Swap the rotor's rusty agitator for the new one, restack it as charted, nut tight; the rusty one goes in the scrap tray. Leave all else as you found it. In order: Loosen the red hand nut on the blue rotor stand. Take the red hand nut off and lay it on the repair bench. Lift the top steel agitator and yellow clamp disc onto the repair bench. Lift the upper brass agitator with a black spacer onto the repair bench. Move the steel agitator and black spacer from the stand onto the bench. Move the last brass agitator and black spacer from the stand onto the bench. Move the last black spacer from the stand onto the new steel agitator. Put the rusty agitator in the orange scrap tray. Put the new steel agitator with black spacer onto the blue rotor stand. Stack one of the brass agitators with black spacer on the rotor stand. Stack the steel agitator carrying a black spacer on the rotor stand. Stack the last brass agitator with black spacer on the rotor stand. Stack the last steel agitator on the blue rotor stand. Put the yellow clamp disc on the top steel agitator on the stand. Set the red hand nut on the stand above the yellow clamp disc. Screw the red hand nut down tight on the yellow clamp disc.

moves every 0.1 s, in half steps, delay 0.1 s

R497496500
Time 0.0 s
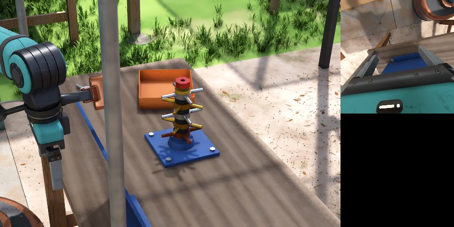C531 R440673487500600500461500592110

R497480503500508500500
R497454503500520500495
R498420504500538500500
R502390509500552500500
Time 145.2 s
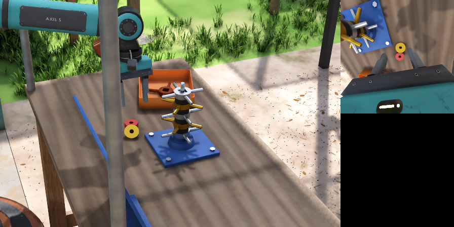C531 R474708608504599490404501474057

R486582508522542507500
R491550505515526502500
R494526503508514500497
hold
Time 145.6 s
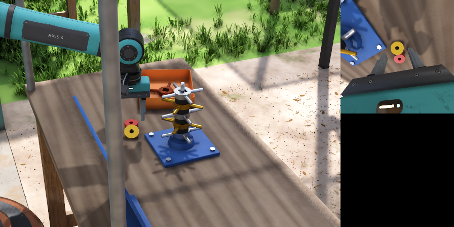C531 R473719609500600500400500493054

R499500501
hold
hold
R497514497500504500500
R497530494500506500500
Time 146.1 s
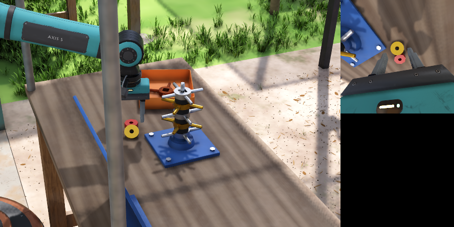C531 R473720609500600500400500494054

R499548493
R499554496500504500500
R499544499
R499530499
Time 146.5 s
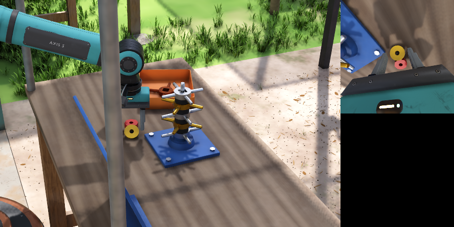C531 R473728608500600500400500496054

R499514499
hold
hold
R497500500500500500477
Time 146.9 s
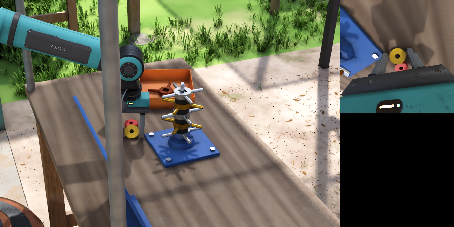C531 R473730608500600500400500497054

hold
hold
R499498501
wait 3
R497486500
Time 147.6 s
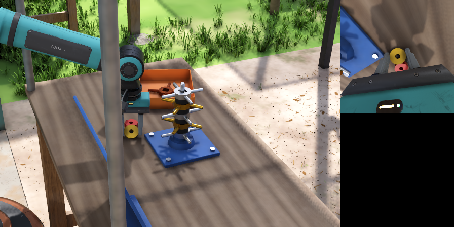C531 R473730608500600500400500497043

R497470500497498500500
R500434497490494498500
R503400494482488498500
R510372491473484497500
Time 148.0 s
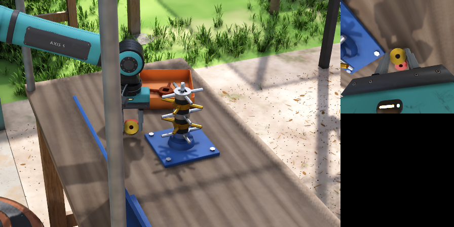C531 R473722607501600496400500494043

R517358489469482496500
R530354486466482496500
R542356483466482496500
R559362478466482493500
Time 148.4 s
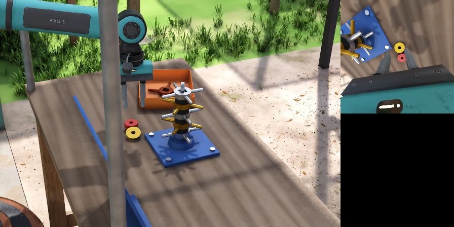C531 R478700605504598479401500483031

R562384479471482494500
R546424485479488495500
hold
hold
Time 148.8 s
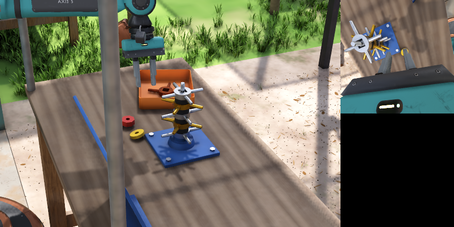C531 R486685602508594467403500476031

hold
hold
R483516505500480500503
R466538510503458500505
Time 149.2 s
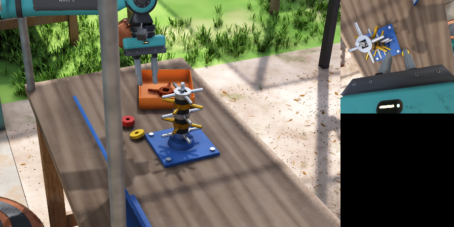C531 R486685602509594467403500474035

R447562516504432502500
R438580521504414502504
R442598523503402503500
R452608522503398503503
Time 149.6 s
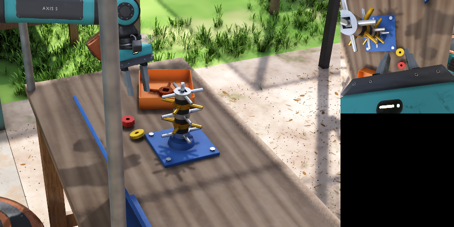C531 R477697605521595475423500436040

R468616518503398503500
R484616515503400503500
R495604510503412503500
R504582507501430504500
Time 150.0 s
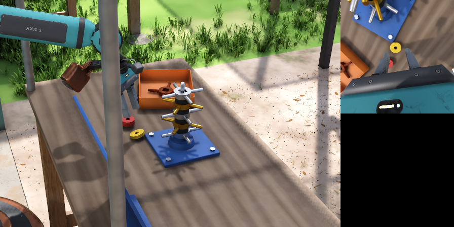C531 R474716608529595490468500405043

R506552503500454503500
R504526502500476500512
R500508500500490500500
hold
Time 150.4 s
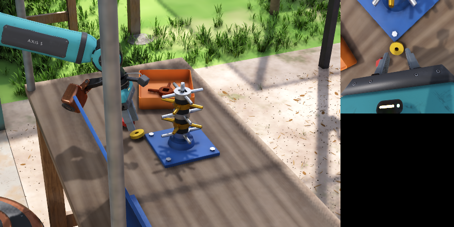C531 R475723609529596496488500401055

hold
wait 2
R503510500501508499500
R506524500500514497500
R510538499500514497500
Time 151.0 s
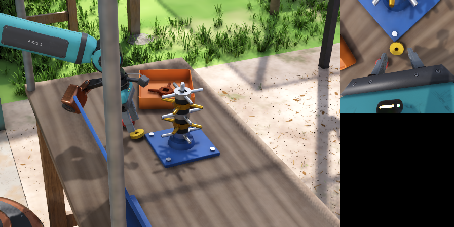C531 R475724609529596496486500401055

R511542500
R510536499500504500500
R507526499
hold
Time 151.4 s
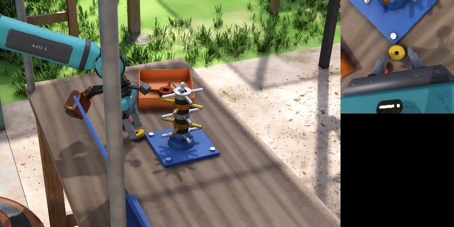C531 R477730608530595494481500402055

hold
hold
R499498501500500500476
hold
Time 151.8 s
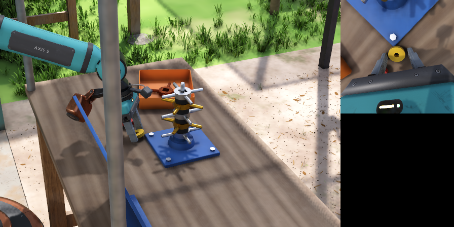C531 R478731608529595494481500402055

hold
R497498500
hold
hold
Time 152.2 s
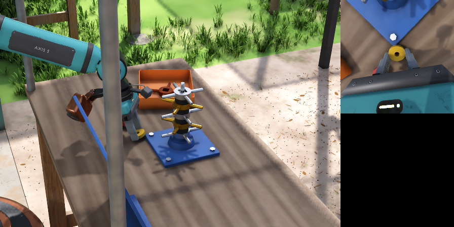C531 R478731608529595494481500402040

R497486500
R499470499500502500500
R499434499501508504500
R500400497502514509500
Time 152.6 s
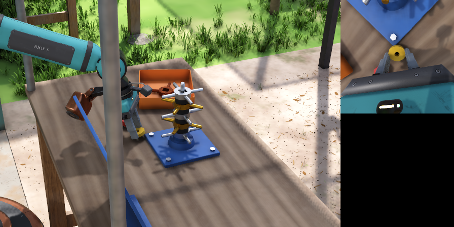C531 R478726608528596494479500402040

R504372496504520513500
R512358495504524516500
R522356491504526516500
R533358489505526514500
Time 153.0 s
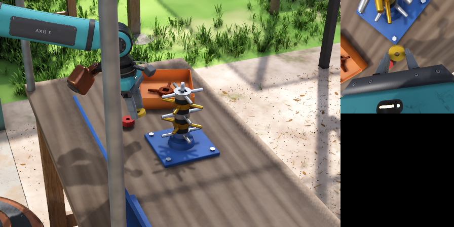C531 R480704607519598493466500406040

R549364482506526516500
R563370477506526516500
R580384472506526516500
R593400469508526514500
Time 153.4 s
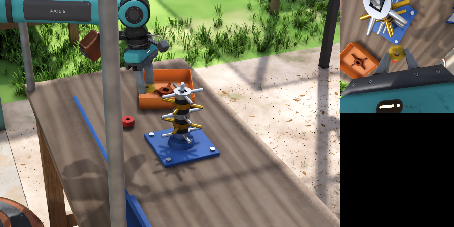C531 R488686604511599495455500411040

R606418465508524514500
R608436464509524513500
R590470471507520510500
R565502479505516509500
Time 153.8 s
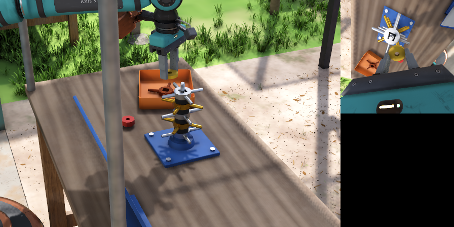C531 R505675599502600499443500418040

R535514487
R516512494501506501500
hold
hold
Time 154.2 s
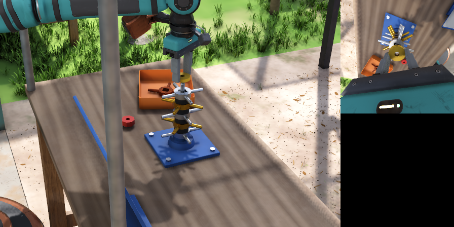C531 R509677597500600500440500420040

hold
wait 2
R497504503
R497512503
R497520503
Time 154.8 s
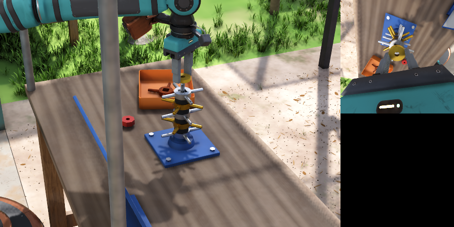C531 R510678597500600500440500420040

R496524501
R496526501
R496528501
R499526501
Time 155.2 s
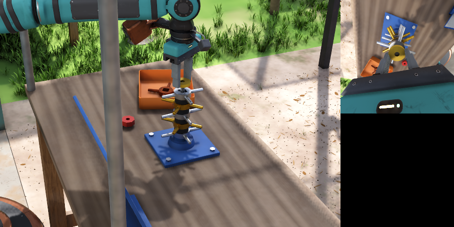C531 R509682597500600500440500420040

R499526501
R497518500
hold
hold
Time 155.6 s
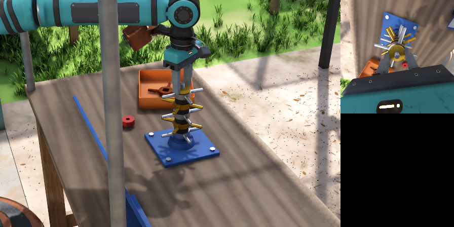C531 R509686597500600500440500420040

hold
R499496501
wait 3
R496498501500500500514
hold
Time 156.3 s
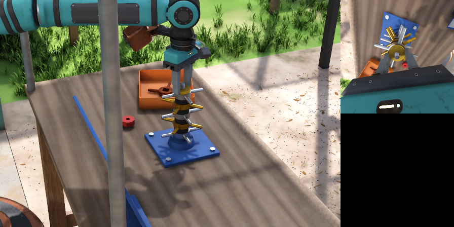C531 R509686597500600500440500420048

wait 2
R499496501
R499476501
R499454501
R486444508500498500500
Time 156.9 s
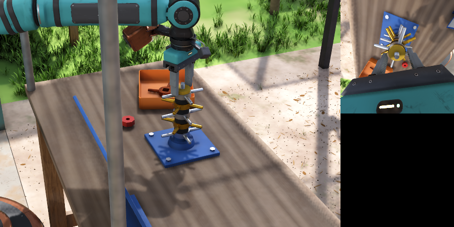C531 R510684597500600500440500420054

R470452517500496500497
R445484534500492500500
R421520550500490500500
R405552563500488500500
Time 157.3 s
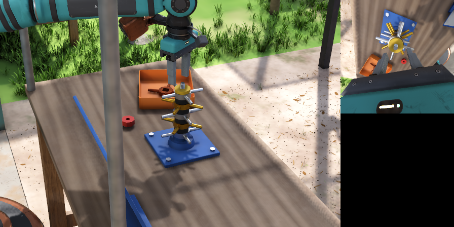C531 R505679600500600500442500419051

R397570565500486500495
R397582565500486500500
R398588564500486500500
R403594562501486499500
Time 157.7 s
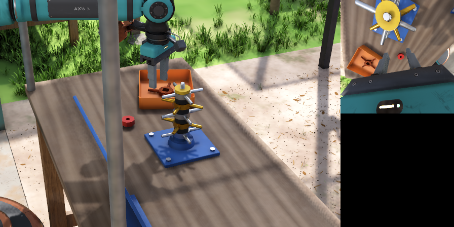C531 R489691611500600500448500415046

R407600558501486499496
R416608553500486500500
R424614548501488501500
R443606536501488501500
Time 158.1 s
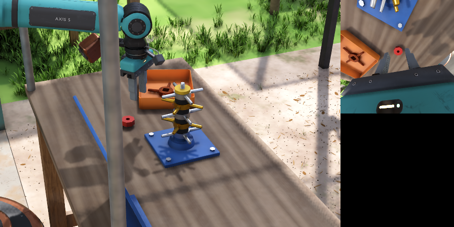C531 R474710621501600499455500411042

R462594524501490501500
R478564512
R488536505500496500508
hold
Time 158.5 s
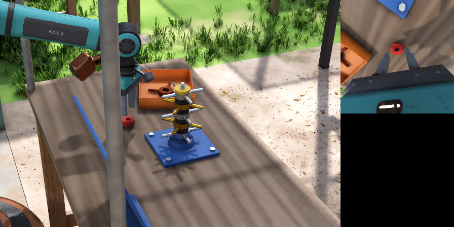C531 R469722624500600500459500409042

hold
hold
hold
hold
R500510500500510500500
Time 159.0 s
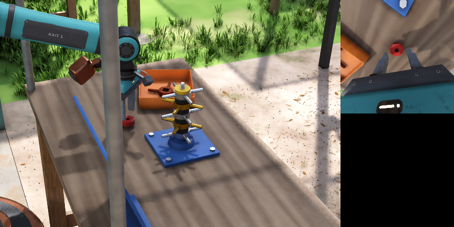C531 R469723624500600500460500409050

R500522500500520500500
R501538499
R500544500500512500500
R500538500
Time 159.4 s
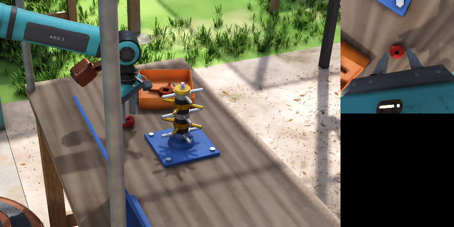C531 R469728624500600500452500412050

R497526500
hold
R499504499
hold
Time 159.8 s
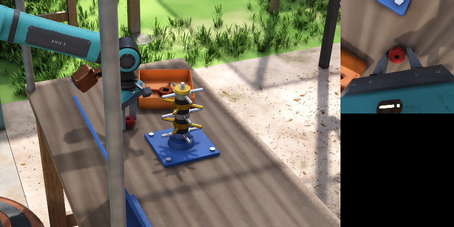C531 R469732624500600500451500413050

R500500500500500500476
R499498501
hold
hold
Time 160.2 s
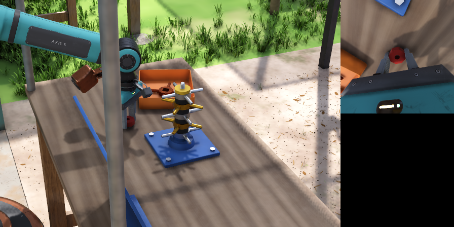C531 R469732624500600500451500413038

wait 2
R499486499
R499470499
R500436497501504499500
R506406495501508499500
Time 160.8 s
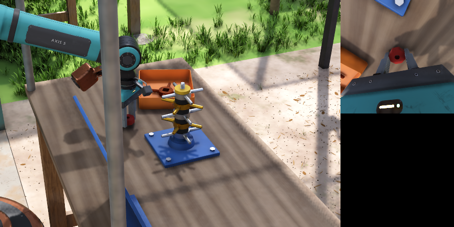C531 R470726624500600500450500413038

R515382489500512500500
R525372483500514500500
R538372473500514500500
R550376465500514500500
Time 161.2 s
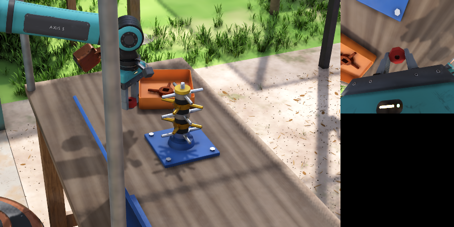C531 R473709622500600500445500417038

R561382457500514500500
R570390452500516500500
R579400447499516499500
R585408441499516499500
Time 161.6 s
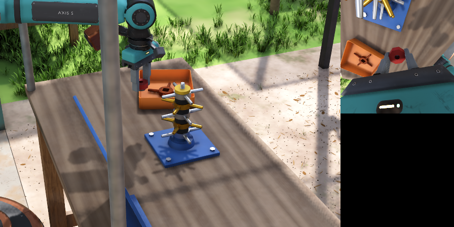C531 R484691615500600501438500422038

R592414437499514499500
R595420435500514500500
R598430435500514500500
R593444436499514499500
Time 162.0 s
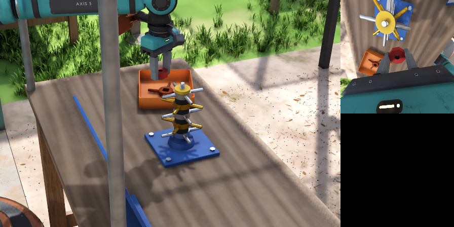C531 R499678604500600501432500427038

R577474448499512499500
R557498461499510499500
R532510479
R513508491
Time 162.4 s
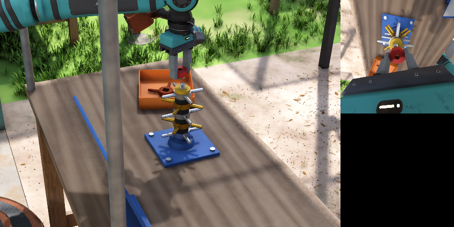C531 R509676597500600500428500431038

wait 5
R497498503
hold
hold
R496500501500484500500
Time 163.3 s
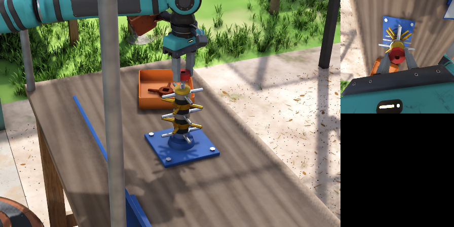C531 R510677597500600500427500431038

R497502500500470500500
R497504500500458500500
R499504501500452500500
R497504503499450499500
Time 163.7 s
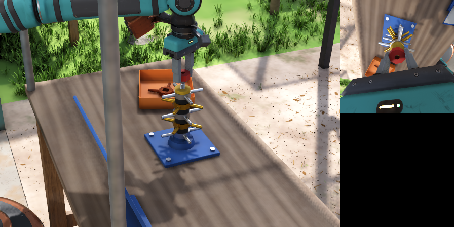C531 R510678597500600501439500421038

R497504503499454499500
R496508501499466499500
R497510500
R497514500
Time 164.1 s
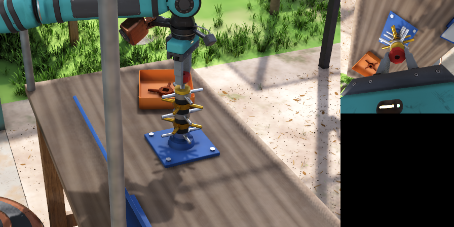C531 R510679597500600500460500408038

R499512501
R497508503
hold
hold
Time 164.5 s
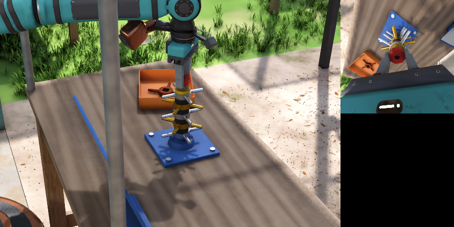C531 R510681597500600500461500408038

R497498500
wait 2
R497498500500546500500
R499498501500592500500
R499498501500630500500
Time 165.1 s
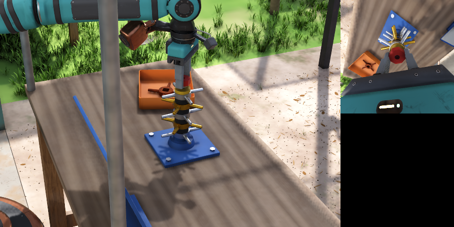C531 R510681597500600500444500417038

R499498501500644500500
R499498501500648500500
R497498500500650500500
R497498500500650500500
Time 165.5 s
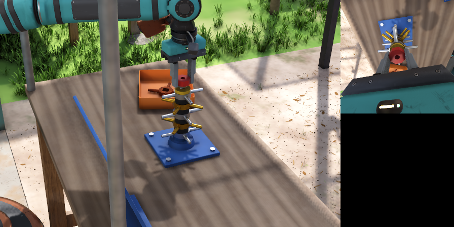C531 R510681597500600500404500473038

R497498500500650500500
R497498500500650500500
R497498500500650500500
R497498500500650500500
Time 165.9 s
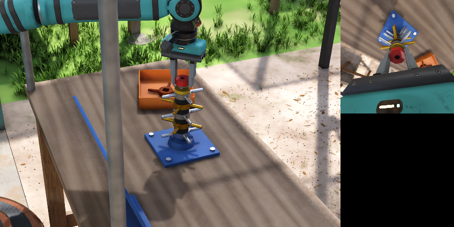C531 R510682597500600500421500561038

R497498500500650500500
R496498501500650500500
R496498501500650500500
R496498501500650500500
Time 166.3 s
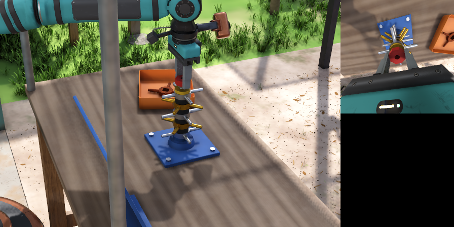C531 R510682597500600500482500598038

R496498501500650500500
R497498500500650500500
R497498500500650500500
R497498500500652500500
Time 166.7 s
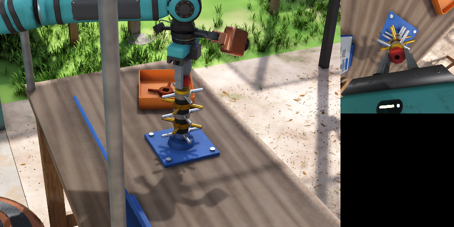C531 R510682597500600500569500572038

R496498501500652500500
R497498503500650500500
R497498503500650500500
R497498503500650500500
